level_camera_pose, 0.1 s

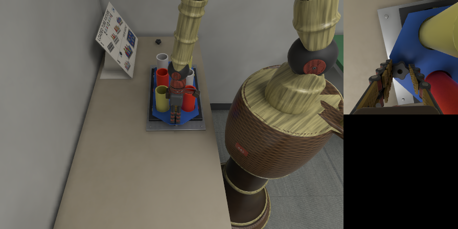R 26 818 668, -1 100 1, 11 -1 99, 36. Base. Camera 895, 1 77 64, 100 -1 0
R506705417499600501511499599036 B500500500

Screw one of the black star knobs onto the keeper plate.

R507705417499600500556500583027
